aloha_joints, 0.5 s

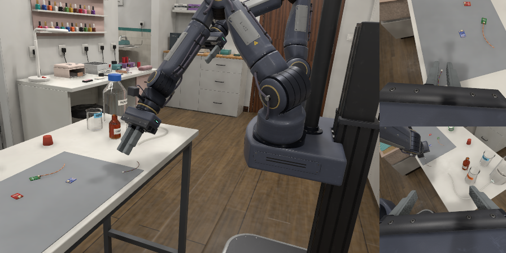R joints -20 5 2 118 27 32 118, 402 -7 303, 32 67 -67, 88 -46 -4, 110. L joints -33 55 -60 113 131 -15 113, 457 403 74, 20 61 -77, 95 -31 0, 15. Torso joints 511. Camera 10 1087 412, 33 -89 -31, -93 -36 5
[-0.584, 0.952, -1.053, 1.979, 2.288, -0.253, 1.969, 0.14, -0.352, 0.086, 0.037, 2.062, 0.470, 0.567, 2.053, 1.00, 0.511]

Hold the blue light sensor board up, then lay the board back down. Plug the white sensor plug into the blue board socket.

[-0.561, 0.943, -1.034, 1.956, 2.295, -0.274, 1.959, 0.27, -0.370, 0.120, 0.052, 2.062, 0.483, 0.522, 2.056, 0.64, 0.511]
